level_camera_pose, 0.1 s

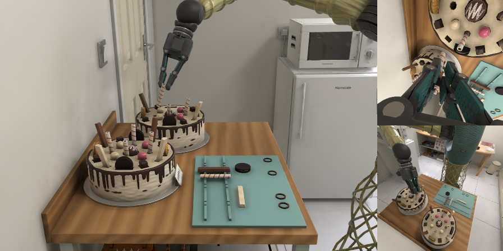R -77 292 1155, -35 85 -41, 94 32 -13, 10. Base. Camera 512, -1 35 94, 100 2 0
R481573539465585459594532487010 B500500500

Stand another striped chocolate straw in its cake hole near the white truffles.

R475578551471584454594516470008
